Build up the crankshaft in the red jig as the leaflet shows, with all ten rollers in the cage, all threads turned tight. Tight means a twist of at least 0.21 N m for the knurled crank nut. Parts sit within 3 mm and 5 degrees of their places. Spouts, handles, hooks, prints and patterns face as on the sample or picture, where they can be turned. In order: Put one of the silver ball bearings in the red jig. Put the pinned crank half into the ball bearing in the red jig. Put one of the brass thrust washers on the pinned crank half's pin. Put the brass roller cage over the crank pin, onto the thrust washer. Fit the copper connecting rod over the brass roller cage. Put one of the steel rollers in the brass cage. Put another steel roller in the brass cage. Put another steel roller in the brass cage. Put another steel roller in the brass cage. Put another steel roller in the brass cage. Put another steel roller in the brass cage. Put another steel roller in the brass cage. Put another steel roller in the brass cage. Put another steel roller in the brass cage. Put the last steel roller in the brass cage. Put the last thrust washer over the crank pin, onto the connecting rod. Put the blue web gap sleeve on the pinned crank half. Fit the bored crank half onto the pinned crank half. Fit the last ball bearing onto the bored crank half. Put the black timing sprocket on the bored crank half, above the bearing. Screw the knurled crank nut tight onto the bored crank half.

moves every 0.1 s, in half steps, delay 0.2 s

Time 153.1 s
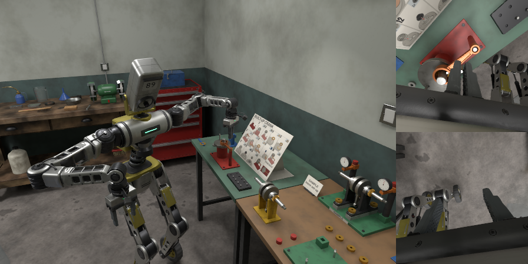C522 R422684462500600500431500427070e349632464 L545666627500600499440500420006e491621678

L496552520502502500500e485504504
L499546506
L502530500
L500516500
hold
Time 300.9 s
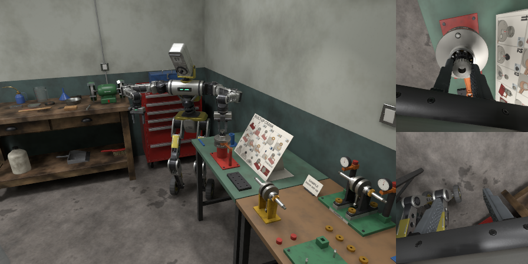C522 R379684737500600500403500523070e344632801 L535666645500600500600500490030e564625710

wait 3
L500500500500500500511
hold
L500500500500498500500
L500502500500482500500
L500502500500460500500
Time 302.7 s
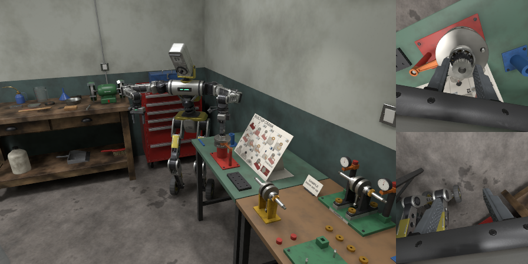C522 R379684737500600500403500523070e344632801 L535667645500600500510500599041e564626710

L500500500500396500500
L500500500500396500500
L500500500500396500500
L500500500498396500500
L500500500498396500500
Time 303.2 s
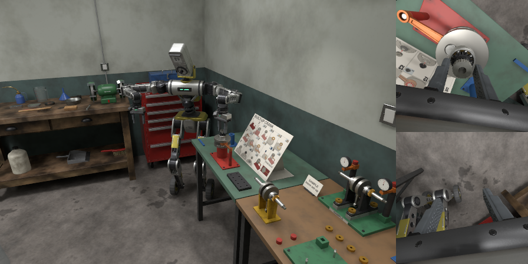C522 R379684737500600500403500523070e344632801 L535667645500600501423500563041e563627709

L500500500500396500500
L500500500500396500500
L500500500500396500500
L500500500500396500500
L500500500500396500500
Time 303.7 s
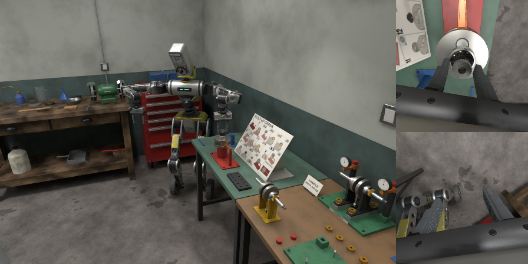C522 R379684737500600500403500523070e344632801 L535667645500600500404500471041e563628710

L500500500500396500500
L500500500500396500500
L500500500500396500500
L500500500500398500500
L500500500500414500500
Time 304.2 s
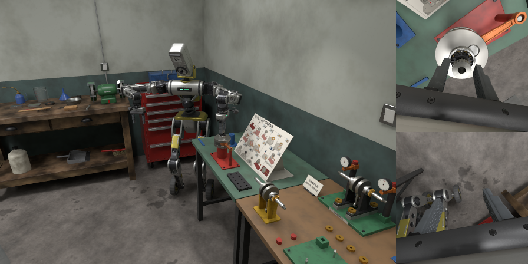C522 R379684737500600500403500523070e344632801 L535667645500600500481500402041e563629709

L500500500500436500500
L500500500500462500500
hold
hold
L500500500500500500473
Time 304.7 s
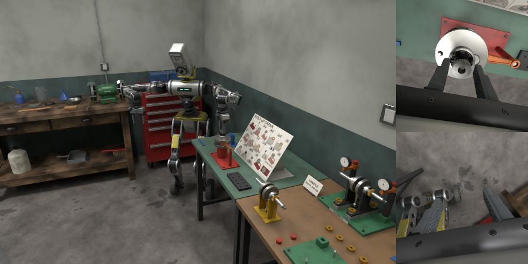C522 R379684737500600500403500523070e344632801 L535667645500600500532500405041e563630709

hold
hold
hold
L500498498500502500500
L500500498500518500500
L500500498500540500500
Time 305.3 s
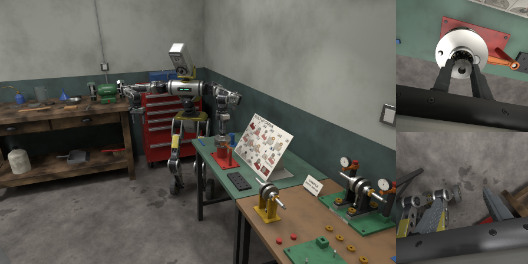C522 R379684737500600500403500523070e344632801 L535667645500600500532500405031e563630709

L500500498500568500500
L500500498500592500500
L500500500500602500500
L500500500500604500500
L500500500500606500500
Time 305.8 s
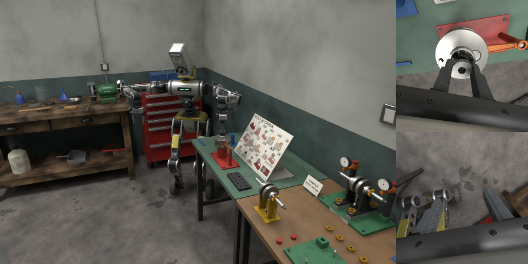C522 R379684737500600500403500523070e344632801 L535667645500600500465500406031e563629709

L500500500500604500500
L500500500500604500500
L500500500500604500500
L500500500500604500500
L500500500500604500500
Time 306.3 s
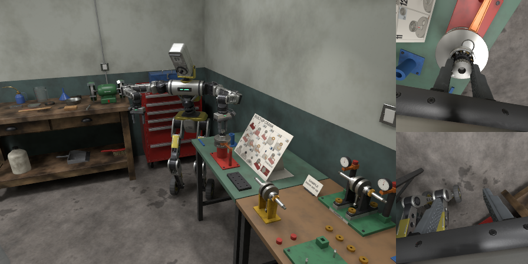C522 R379684737500600500403500523070e344632801 L535667645500600500405500468031e563628710

L500500500500604498500
L500500500500604498500
L500500500500606500500
L500500500500606500500
L500500500500604500500
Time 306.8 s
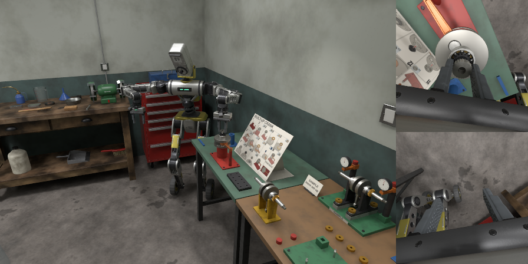C522 R379684737500600500403500523070e344632801 L535667645500600500421500561031e563627710

L500500500500604500500
L500500498500604500500
L500500498500604500500
L500500498500604500500
L500500498500604500500
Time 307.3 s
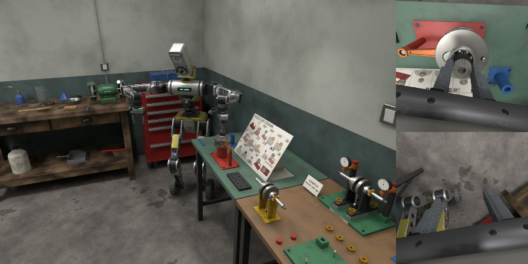C522 R379684737500600500403500523070e344632801 L535667645500600500518500598031e563627710

L500500498500604500500
L500500498500604500500
L500500498500604500500
L500500498500604500500
L500500498500588500500
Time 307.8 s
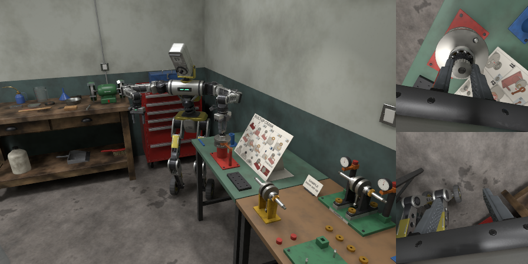C522 R379684737500600500403500523070e344632801 L535667645500600501592500540031e564626710

L500500498500564500500
L500500498500536500500
L500500498500514500500
hold
hold
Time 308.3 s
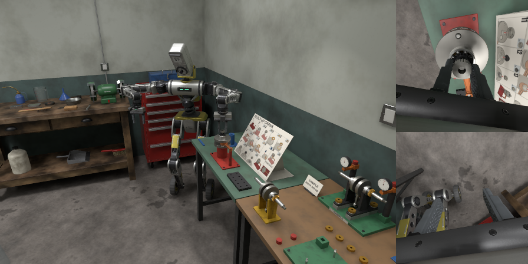C522 R379684737500600500403500523070e344632801 L535667645500600500600500490031e564626710

L500500498500498500510
hold
L500500500500500500500
hold
L500500500500492500500
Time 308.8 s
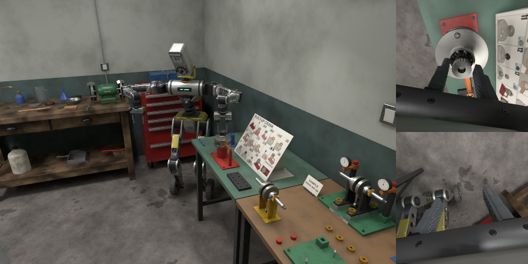C522 R379684737500600500403500523070e344632801 L535667645500600500599500490041e564626710

L500500500500470500500
L500500500500446500500
L500500500500420500500
L500500500500404500500
L500500500500398500500
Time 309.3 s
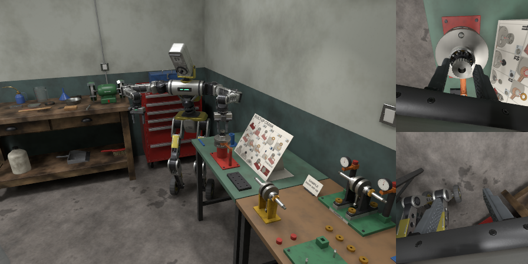C522 R379684737500600500403500523070e344632801 L536667645500600500598500519041e564626710

L500500500500396500500
L500500500500394500500
L500500500500396500500
L500500500500396500500
L500500500500396500500
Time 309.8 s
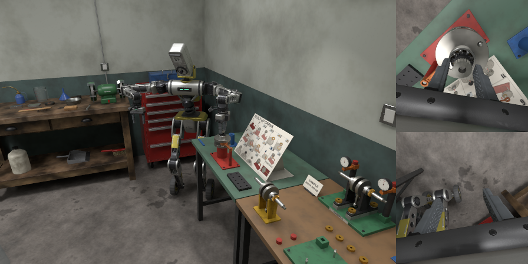C522 R379684737500600500403500523070e344632801 L535667645500600500539500592041e563627710

L500500500500396500500
L500500500500396498500e502496502
L500500500500396498500
L500500500500396500500
L500500500500396500500
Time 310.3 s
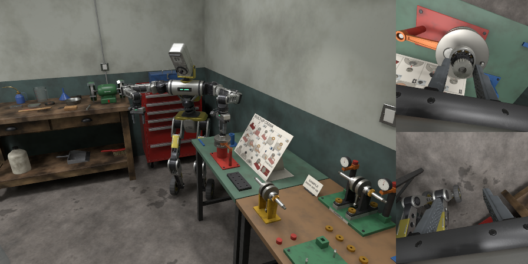C522 R379684737500600500403500523070e344632801 L535667645501600500437500577041e563627710

L500500500500396500500
L500500500498396500500
L500500500498396500500
L500500500500394500500
L500500500500394500500
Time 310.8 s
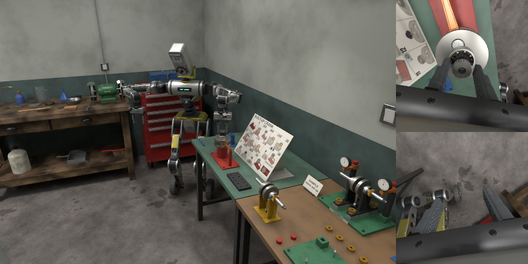C522 R379684737500600500403500523070e344632801 L535667645500600500400500500041e564628710

L500500500500396500500
L500500500500396500500
L500500500500396500500
L500500500500396500500
L500500500500396500500
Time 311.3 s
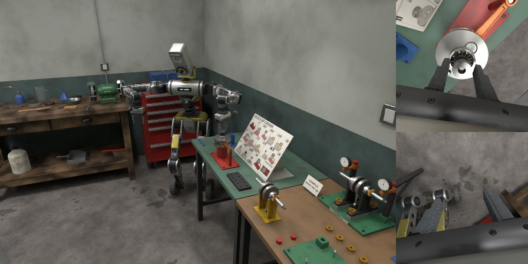C522 R379684737500600500403500523070e344632801 L535667645500600500454500411041e563629709

L500500500500404500500
L500500500500424500500
L500500500500450500500
L500500500500476500500
hold
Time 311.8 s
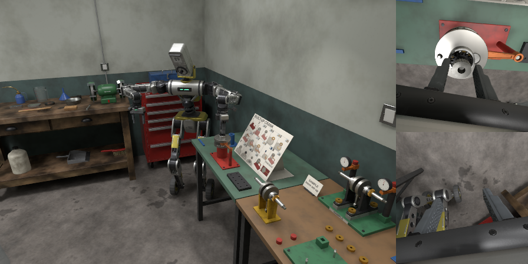C522 R379684737500600500403500523070e344632801 L535667645500600500526500403041e563629709

hold
L500500500500500500474
hold
hold
hold
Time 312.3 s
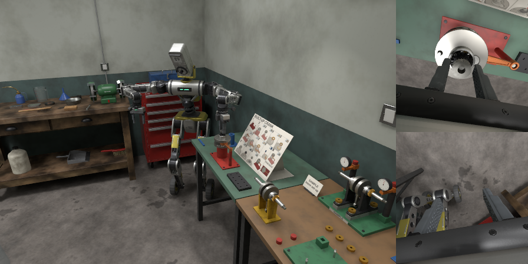C522 R379684737500600500403500523070e344632801 L535667645500600500532500405031e563630709

L500500498500508500500
L500500498500530500500
L500500498500554500500
L500500498500580500500
L500500498500598500500
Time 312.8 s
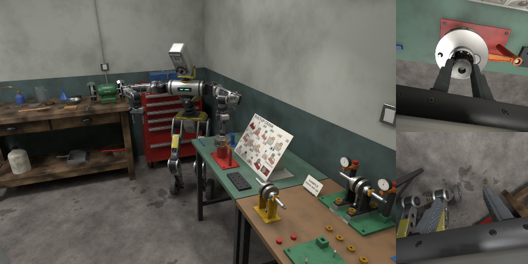C522 R379684737500600500403500523070e344632801 L535667645500600500511500401031e563629709

L500500500500604500500
L500500500500606500500
L500500500500606500500
L500500500500604500500
L500500500500604500500
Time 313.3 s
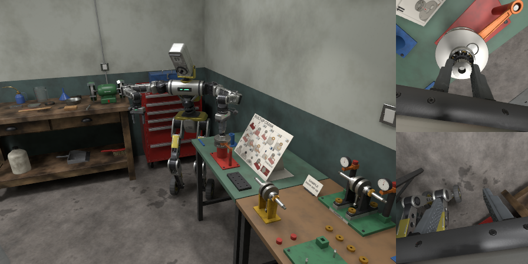C522 R379684737500600500403500523070e344632801 L535667645500600500425500434031e563628710

L500500500500604500500
L500500500500604500500
L500500500500604500500
L500500500500604500500
L500500500500604500500
